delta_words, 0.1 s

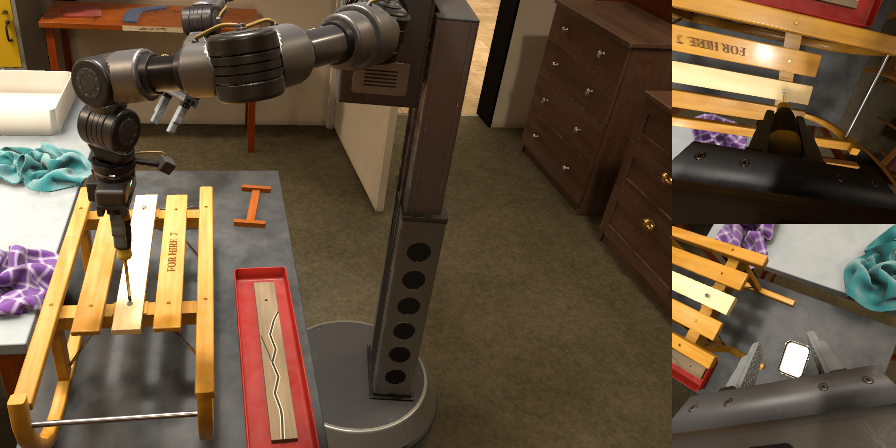R -383 718 1542, -40 82 -41, -72 0 70, 62. L -322 664 953, 0 100 0, 11 0 -99, 29. Base. Camera 1744, 5 54 84, 100 -8 0

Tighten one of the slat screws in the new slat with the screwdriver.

R right 0 L right 0 ccw 28 close 29 B500500500
